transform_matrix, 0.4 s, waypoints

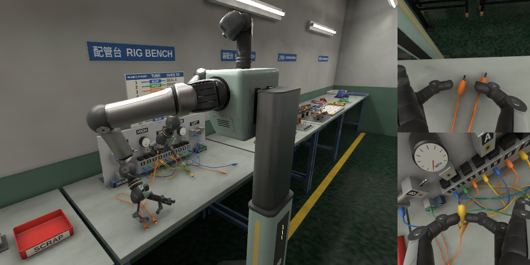R 508 150 175, 57 7 -82, -34 -89 -31, 7, tips 0 -16 130, 23 98 134, 0 9 131, -23 104 128. L 222 391 29, -67 -5 -74, 6 99 -12, 36, tips 0 28 129, 23 -103 129, 0 -26 131, -23 -103 129. Base. Camera -458 797 637, 67 -68 -29, -72 -70 -2
right matrix: 0.750 -0.340 0.567 0.508 -0.457 -0.886 0.073 0.150 0.478 -0.314 -0.820 0.175; gripper: 0.007; thumb: 0.000 -0.016 0.130; index: 0.023 0.098 0.134; middle: 0.000 0.009 0.131; ring: -0.023 0.104 0.128
left matrix: -0.736 0.059 -0.675 0.222 0.124 0.991 -0.049 0.391 0.666 -0.120 -0.736 0.029; gripper: 0.036; thumb: 0.000 0.028 0.129; index: 0.023 -0.103 0.129; middle: 0.000 -0.026 0.131; ring: -0.023 -0.103 0.129
base: 0.000 0.000 0.000

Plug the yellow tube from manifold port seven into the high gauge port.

right matrix: 0.779 -0.040 0.625 0.546 -0.051 -0.999 0.000 0.148 0.625 -0.032 -0.780 0.162; gripper: 0.000; thumb: 0.000 0.003 0.117; index: 0.023 0.100 0.131; middle: 0.000 -0.017 0.110
left matrix: -0.735 0.058 -0.676 0.222 0.124 0.991 -0.050 0.390 0.667 -0.120 -0.736 0.029; thumb: 0.000 0.029 0.129; middle: 0.000 -0.027 0.131
